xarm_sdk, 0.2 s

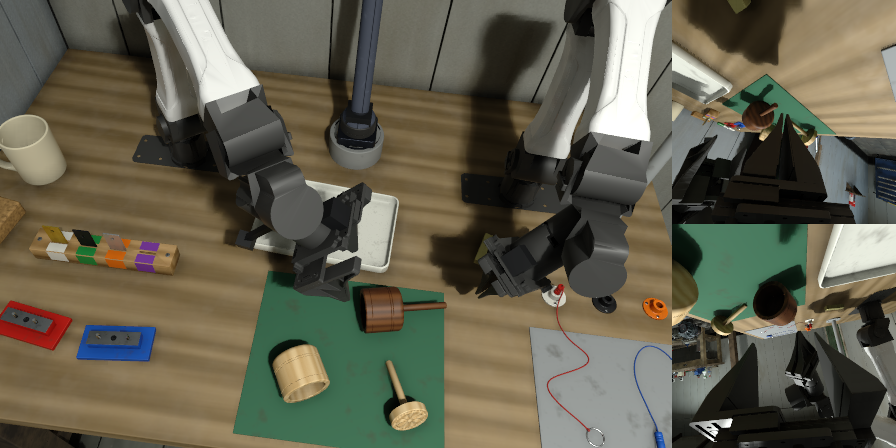R 334 10 114, 2 76 -65, -100 4 2, 75. L 314 210 73, 21 -57 -79, 82 55 -18, 4. Camera 704 7 741, -58 -3 -81, -11 99 5
right.set_servo_cartesian([333.7, 9.7, 114.1, 178.6, 49.4, -93.5])
right.set_gripper_position(850)
left.set_servo_cartesian([314.3, 210.3, 73.0, -167.0, 35.6, 131.6])
left.set_gripper_position(44)

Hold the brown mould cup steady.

right.set_servo_cartesian([336.5, 30.1, 97.8, 192.3, 49.3, -74.0])
left.set_servo_cartesian([319.7, 208.0, 66.9, -174.6, 35.8, 114.1])
